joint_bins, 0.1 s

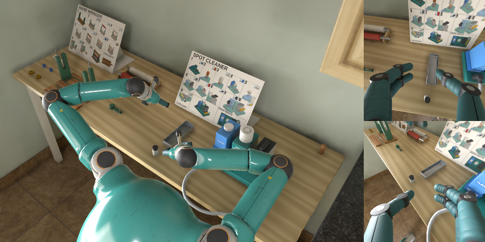R joints 118 31 -73 130 -132 75 -11, 365 171 186, 48 61 -63, 80 -60 3, 40, tips 0 -29 146, 12 28 147, -12 28 147. L joints 122 112 -81 131 -98 71 -34, 487 363 244, 62 7 -78, 10 -99 -1, 46, tips 0 32 145, 12 -31 147, -12 -31 146. Torso joints 413. Base. Camera -340 -430 1219, 56 46 -69, 63 -78 0

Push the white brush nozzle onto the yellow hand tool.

126 124 127 115 124 109 114 80 128 128 128 128 128 128 128 128 128 128 128 128 128 128 128 128 92 128 128 128 128 128 128 128 128 128 128 128 128 128
